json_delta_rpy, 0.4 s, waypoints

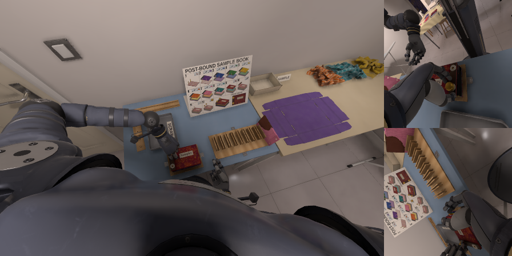R 264 -62 125, 82 58 3, 26 -33 -91, 16, tips 15 32 125, 24 62 125, 7 63 126, -9 40 66, -21 39 59. L 266 171 77, 0 0 -100, 57 82 0, 34, tips 15 -22 124, 24 -71 125, 6 -71 125, -10 -41 65, -21 -39 60. Base. Head 13 63. Camera 112 15 735, 44 10 -89, 23 -97 0

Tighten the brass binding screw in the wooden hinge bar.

{"right": {"position": {"x": -0.2, "y": -0.1, "z": 0.0}, "thumb": {"thumb_x": -0.1, "thumb_y": 0.1, "thumb_z": 0.0}, "index": {"index_x": -0.1, "index_y": -0.4, "index_z": 0.0}, "middle": {"middle_x": -0.3, "middle_y": -0.2, "middle_z": -0.1}, "ring": {"ring_x": 0.0, "ring_y": 0.0, "ring_z": 0.1}, "little": {"little_x": 0.2, "little_y": 0.0, "little_z": -0.2}}, "left": {"position": {"x": -1.5, "y": -0.9, "z": 0.0}, "rotation": {"roll": -0.2, "pitch": -0.1, "yaw": 42.8}, "thumb": {"thumb_x": 0.2, "thumb_y": -0.3, "thumb_z": 0.0}, "index": {"index_x": 0.0, "index_y": 0.7, "index_z": 0.0}, "middle": {"middle_x": 0.0, "middle_y": -0.1, "middle_z": 0.0}, "ring": {"ring_x": 0.0, "ring_y": -0.1, "ring_z": -0.5}, "little": {"little_x": 0.2, "little_y": 0.0, "little_z": 0.0}}, "base": {"forward": 0.1, "left": 0.0, "turn_left": 0.0}}
